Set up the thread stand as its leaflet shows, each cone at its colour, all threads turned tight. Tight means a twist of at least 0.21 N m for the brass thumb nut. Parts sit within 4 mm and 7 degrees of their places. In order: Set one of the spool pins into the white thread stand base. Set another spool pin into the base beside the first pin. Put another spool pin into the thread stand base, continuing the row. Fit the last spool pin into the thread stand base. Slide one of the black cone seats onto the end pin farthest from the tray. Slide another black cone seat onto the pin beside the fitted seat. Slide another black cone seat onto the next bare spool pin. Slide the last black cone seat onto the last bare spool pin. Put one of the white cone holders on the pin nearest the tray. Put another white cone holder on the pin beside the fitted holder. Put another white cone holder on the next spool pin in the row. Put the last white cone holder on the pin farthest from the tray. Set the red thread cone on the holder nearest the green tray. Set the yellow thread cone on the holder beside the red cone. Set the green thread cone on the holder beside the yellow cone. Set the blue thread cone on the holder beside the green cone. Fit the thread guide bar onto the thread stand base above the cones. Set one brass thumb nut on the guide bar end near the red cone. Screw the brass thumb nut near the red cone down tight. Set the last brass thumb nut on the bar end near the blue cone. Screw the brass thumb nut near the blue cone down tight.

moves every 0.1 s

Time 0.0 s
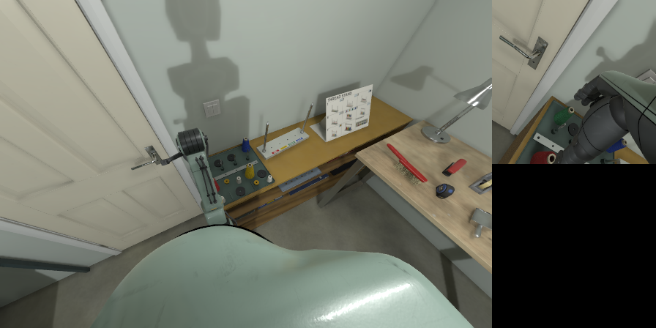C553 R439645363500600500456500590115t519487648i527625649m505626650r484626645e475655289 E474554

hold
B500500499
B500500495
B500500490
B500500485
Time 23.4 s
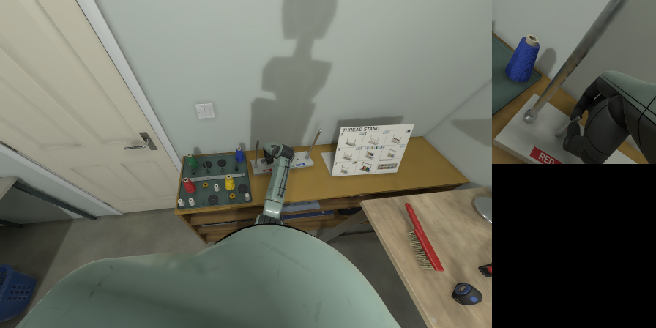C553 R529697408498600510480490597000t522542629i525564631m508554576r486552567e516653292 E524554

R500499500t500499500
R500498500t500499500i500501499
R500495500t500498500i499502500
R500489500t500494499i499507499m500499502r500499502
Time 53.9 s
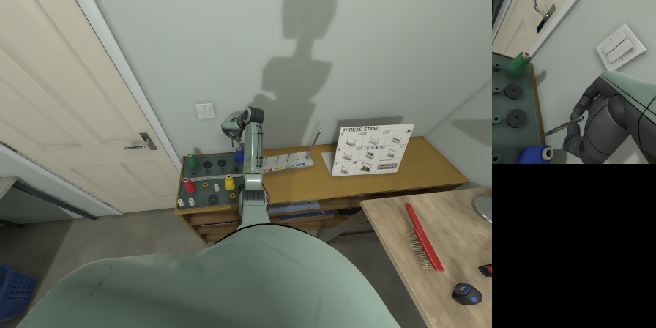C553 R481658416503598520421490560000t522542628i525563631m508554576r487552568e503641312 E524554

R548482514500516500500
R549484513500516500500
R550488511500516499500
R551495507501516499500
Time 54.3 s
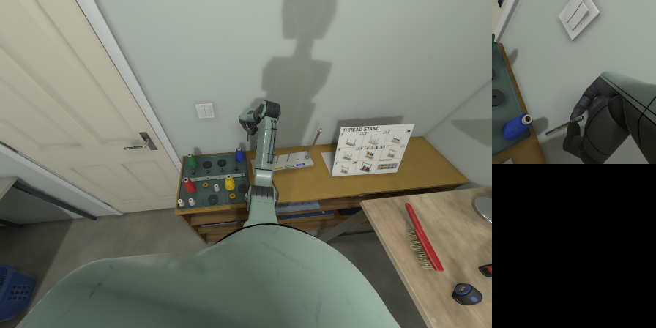C553 R503652421507598519438490578000t522542628i525563631m508554576r487552568e511638315 E524554

R552503503501516500500
R551510501500515500500
R551514501500514499500
R550517501501514499500
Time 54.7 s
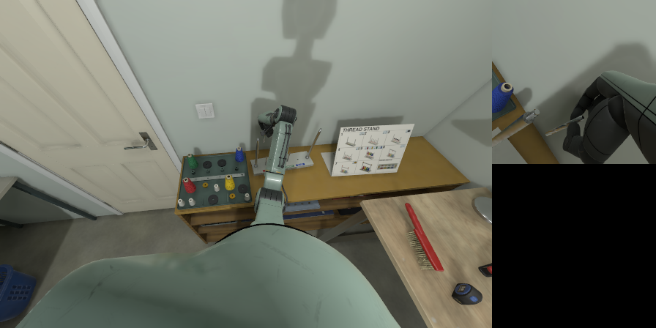C553 R526657422511598517458489590000t522542628i525563631m508554576r487552568e518639313 E524554

R549519501501513500500
R549520501500513499500
R549520502500512499500
R548521502501511500500
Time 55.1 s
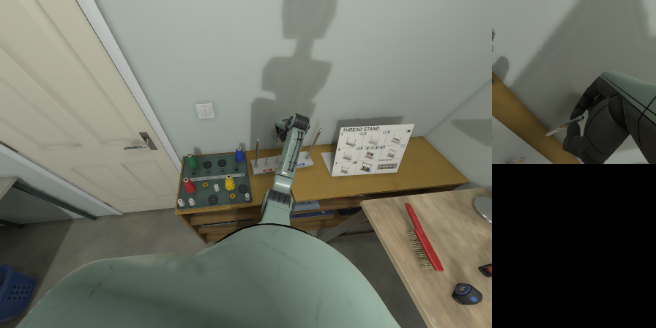C553 R549666423514598514475489596000t522542628i525563631m508554576r487552568e524640310 E524554

R549522500501511500500
R548523497500510499500
R547523495500509499500
R543523494501507499500
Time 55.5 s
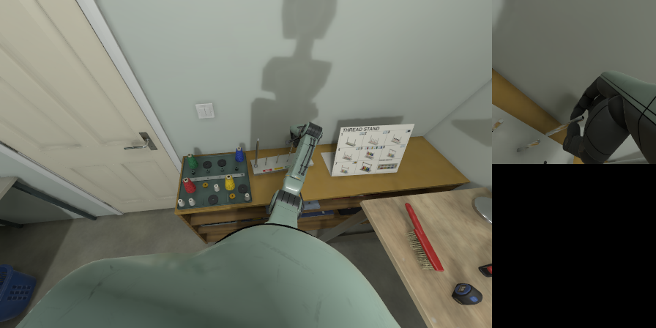C553 R570676421516598512490489599000t522542628i525563631m508554576r487552568e531639309 E524554

R538524493
R529525493
R521523495
R512520497
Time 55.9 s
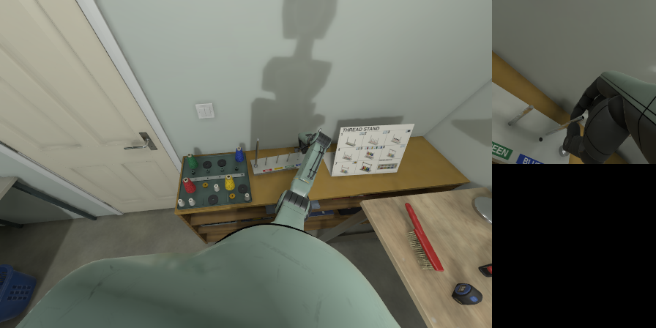C553 R582687419516598512491489599000t522542628i525563631m508554576r487552568e537637308 E524554

R504515499
R500509500500501500500
R500503500
hold
hold
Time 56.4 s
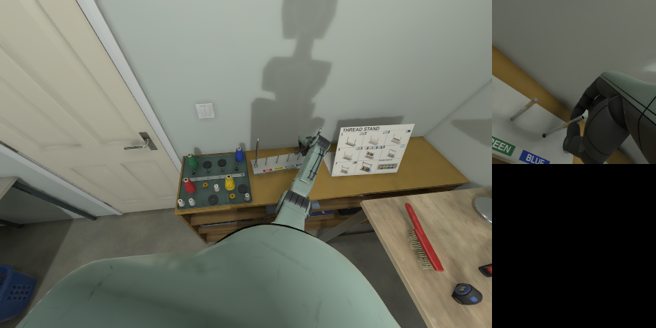C553 R583690419516598512492489599000t522542628i525563631m508554576r487552568e538637307 E524554

R499494500502495499500
R498489500504490498500
R499489499504487498500
R500492498504487498500
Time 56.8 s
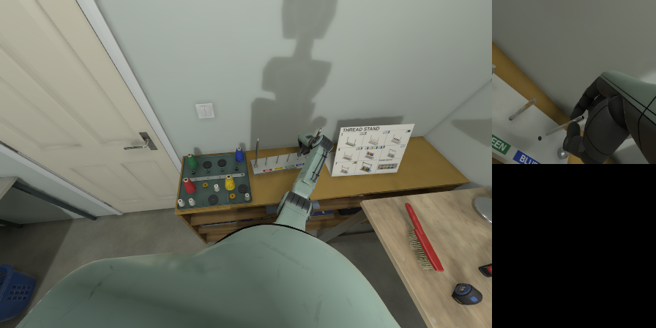C553 R582687419517597519479485597000t522542628i525563631m508554576r487552568e539637306 E524554

R500499499504488498500
R500506500503491499500
R500509500502495500500
R499509500
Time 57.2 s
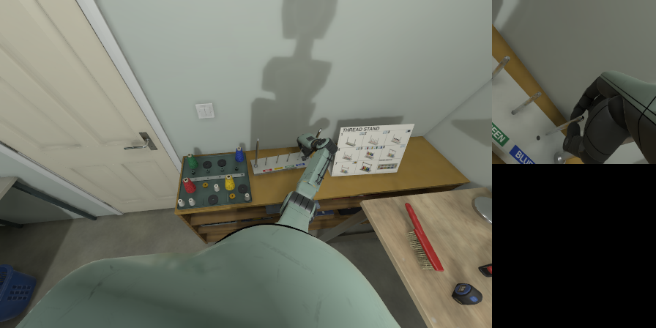C553 R582688419516595526466481592000t522542628i525563631m508554576r487552568e541637306 E524554

R499506500
R500501500
hold
hold
hold
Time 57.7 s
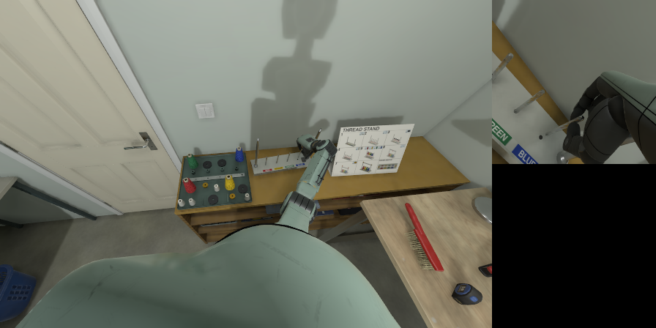C553 R582690419515595526466481592000t522542628i525563631m508554576r487552568e541636306 E524554

R500502500498500501500
R501504500496500501500
R501504500497500501500
R500504500
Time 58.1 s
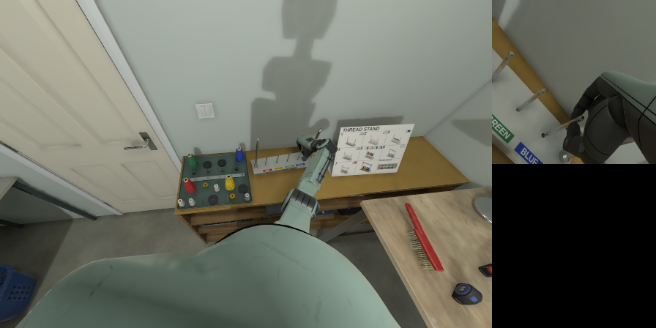C553 R582691419514596522466484593000t522542628i525563631m508554576r487552568e542634308 E524554

R500503500
R500502500
hold
R500502500
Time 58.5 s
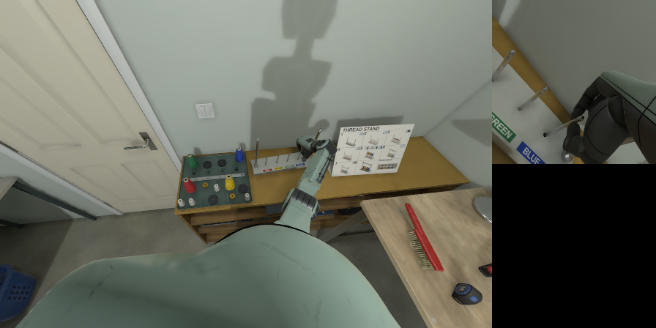C553 R582692419514597522466484593000t522542628i525563631m508554576r487552568e543634308 E524554

R500504500
R499505500
R500500500
hold
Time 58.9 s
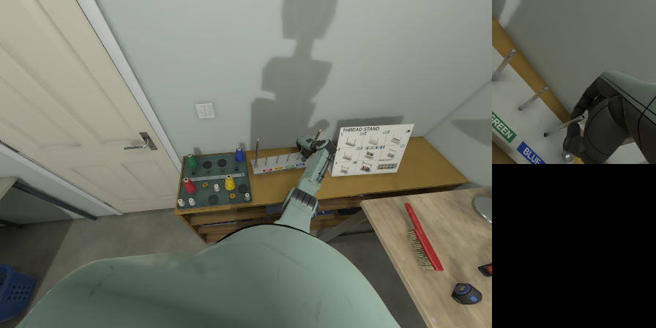C553 R582692419514596522466484593000t522542628i525563631m508554576r487552568e543634308 E524554

hold
hold
hold
hold
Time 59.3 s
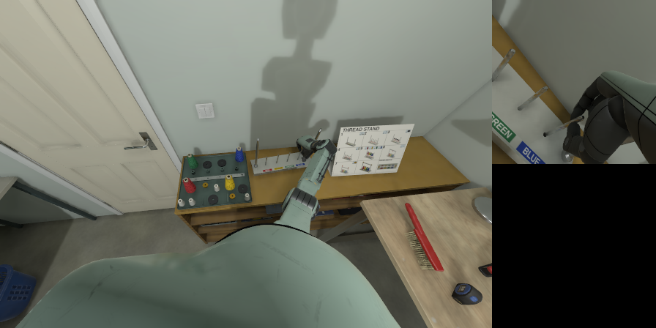C553 R582692419514597522466484593000t522542628i525563631m508554576r487552568e543634308 E524554

R499500500
R499498500
R500496500
R500494500
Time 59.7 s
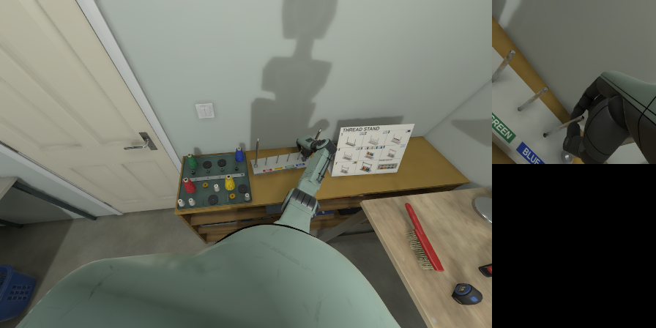C553 R582692419514597522466484593000t522542628i525563631m508554576r487552568e542634308 E524554

R500494500
R500496500
hold
hold
hold
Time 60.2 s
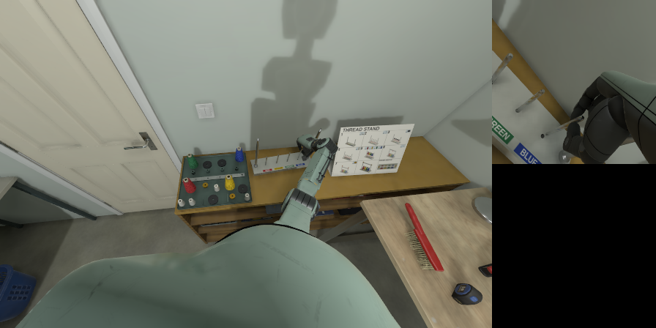C553 R582690419514597522466484593000t522542628i525563631m508554576r487552568e542634308 E524554

R500501500
R500502501499500500500
R500503501
R500503501
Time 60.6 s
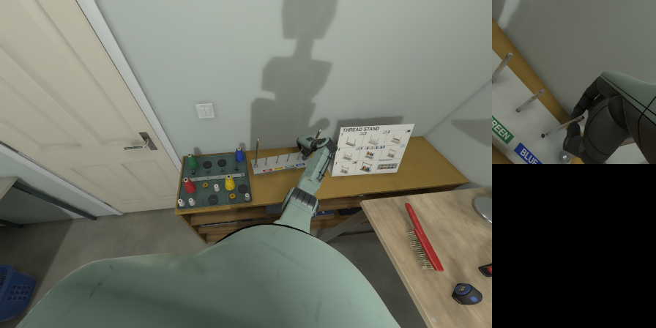C553 R582691419514597521466484593000t522542628i525563631m508554576r487552568e543634308 E524554

R500504500
R500502500
R500501500
R500502500
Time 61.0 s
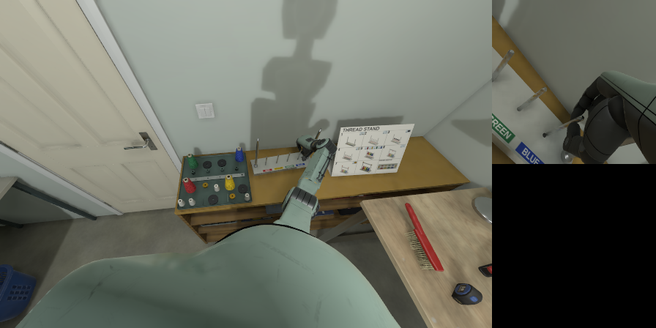C553 R582692419514597521466484593000t522542628i525563631m508554576r487552568e543633309 E524554

R500503500
R500500500
hold
hold
hold
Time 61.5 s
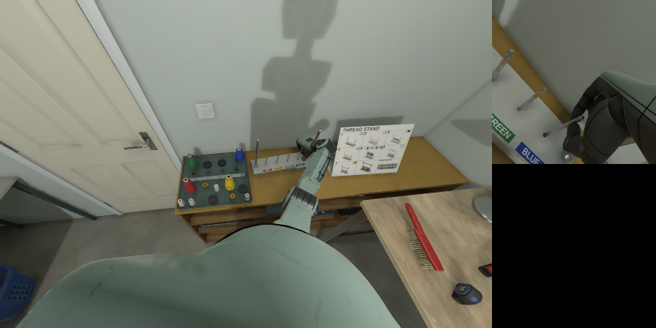C553 R582692419514597521466484593000t522542628i525563631m508554576r487552568e543633309 E524554

hold
hold
R499498499
R499495499
R500494500
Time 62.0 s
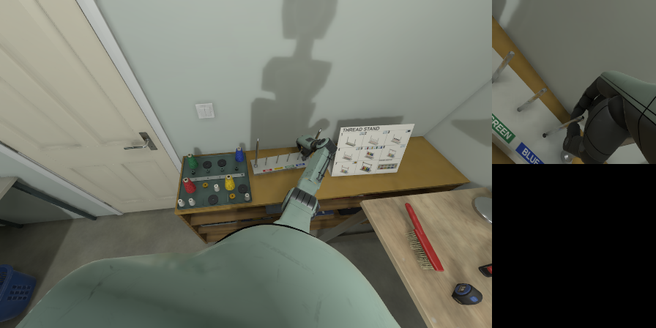C553 R582691419514597521466484593000t522542628i525563631m508554576r487552568e542634308 E524554

R500494500
hold
R500499500
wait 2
R500500500
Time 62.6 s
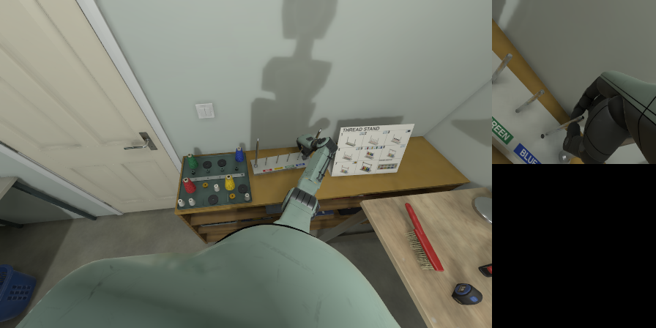C553 R582690419514597521466484593000t522542628i525563631m508554576r487552568e542634308 E524554

R500502500499500501500
R500503500
R500503500
R500503499
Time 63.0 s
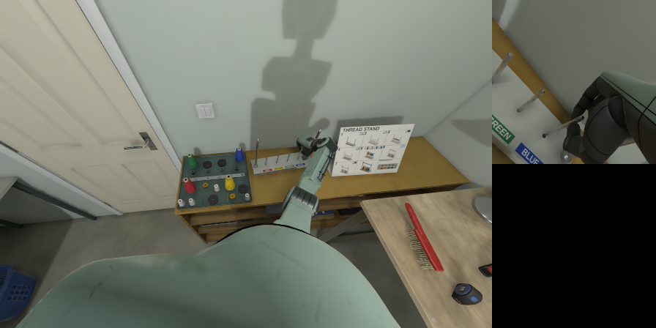C553 R582691419513597520466485593000t522542628i525563631m508554576r487552568e543633309 E524554

R500502499
R500502500
R500502500
R500503500
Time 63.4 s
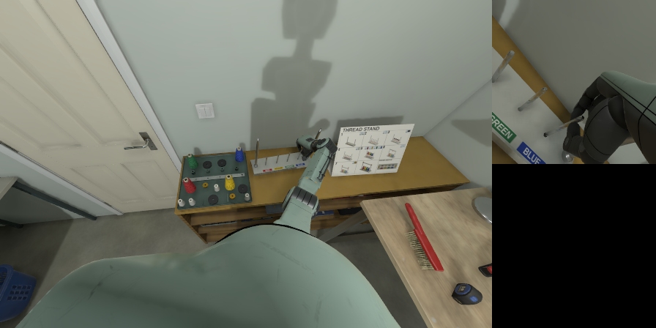C553 R582692419513597520466485593000t522542628i525563631m508554576r487552568e543633309 E524554

R500505500
R500500500
hold
hold
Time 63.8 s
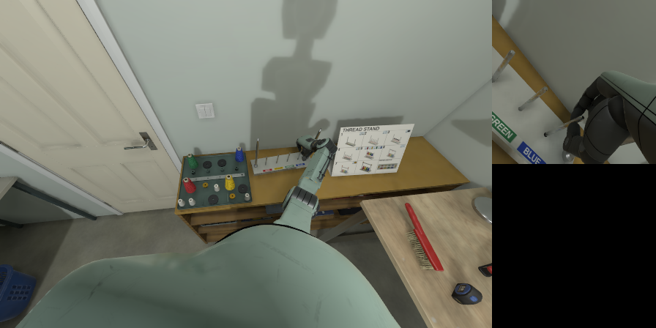C553 R582693419513597520466485593000t522542628i525563631m508554576r487552568e543633309 E524554

R500500500
hold
hold
R500498500
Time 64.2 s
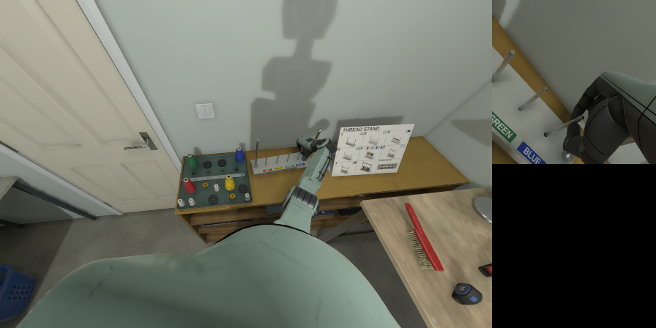C553 R582692419513597520466485593000t522542628i525563631m508554576r487552568e543633309 E524554

R500495500
R500494500
R500494500
hold
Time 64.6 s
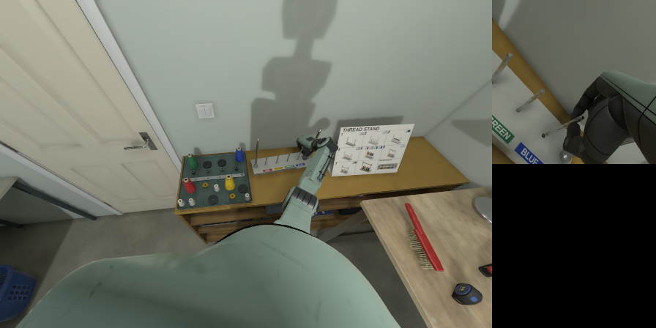C553 R582690419513597521466485593000t522542628i525563631m508554576r487552568e543633309 E524554

hold
hold
R500501500
R499502500
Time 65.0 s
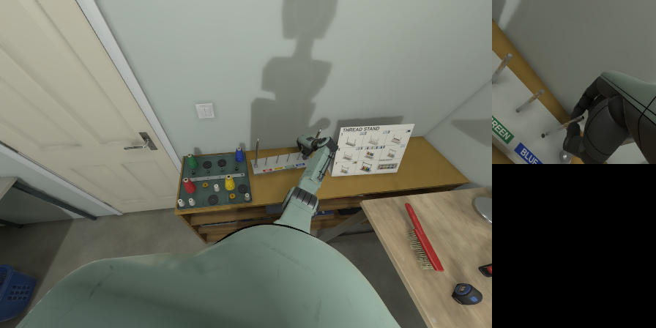C553 R582691419513597520466485593000t522542628i525563631m508554576r487552568e543633309 E524554

R499503500501500499500
R499503500
R500503500
R500502500
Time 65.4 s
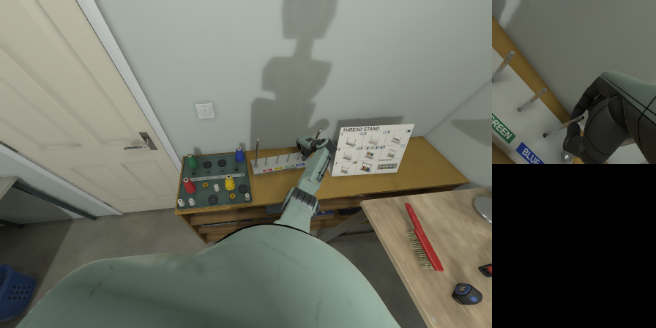C553 R582692419514597521466485593000t522542628i525563631m508554576r487552568e543634308 E524554

R500502500
R500502500
R500502500
R500505500
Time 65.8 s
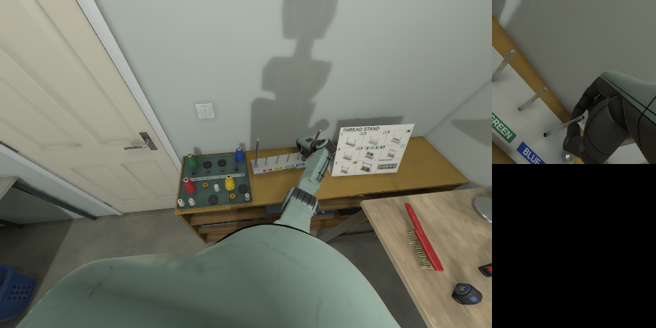C553 R582693419514597521466484593000t522542628i525563631m508554576r487552568e543634309 E524554

R500507500
R500499500
hold
hold
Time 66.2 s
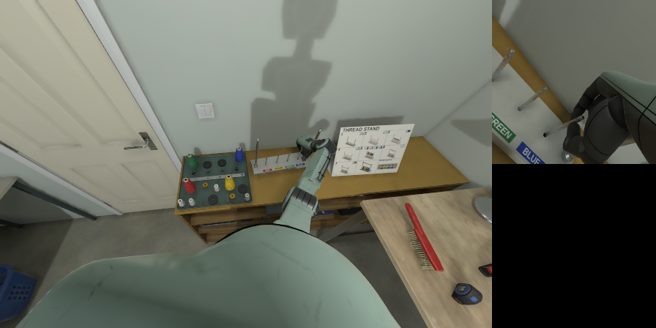C553 R582693419514597521466485593000t522542628i525563631m508554576r487552568e543633308 E524554

hold
hold
hold
R500498500
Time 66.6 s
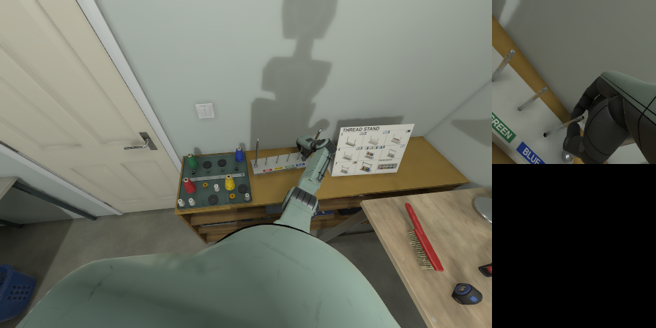C553 R582692419514597521466485593000t522542628i525563631m508554576r487552568e543633309 E524554

R500496500
R500494500
R500494500
hold
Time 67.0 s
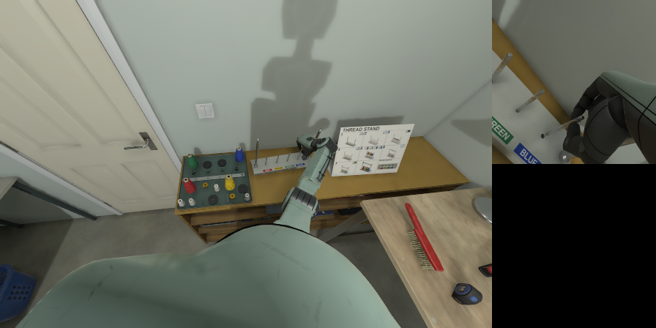C553 R582690419514597521466484593000t522542628i525563631m508554576r487552568e543634308 E524554

R500499500
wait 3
R500501499
R500502499
R499503499
